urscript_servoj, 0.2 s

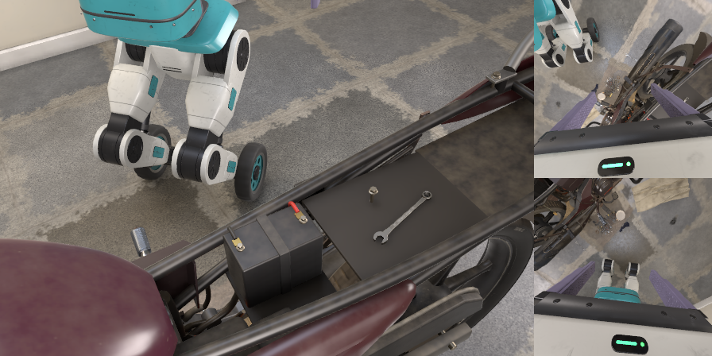R joints 151 2 -115 70 -27 97 -122, 372 10 1042, 0 0 -100, 0 -100 0, 128. L joints 22 131 -5 107 133 -97 10, 288 439 962, 0 0 -100, 0 100 0, 128. Torso joints 153. Camera 1055 698 1354, -65 -25 -72, -31 95 -5
servoj([2.6337, 0.0396, -2.0041, 1.2281, -0.4777, 1.7014, -2.1292]) # right
rq_move(0) # right
servoj([0.3797, 2.2903, -0.0838, 1.8733, 2.3202, -1.6853, 0.1736]) # left
rq_move(0) # left
set_torso([0.153])

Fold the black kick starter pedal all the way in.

rq_move(80) # left
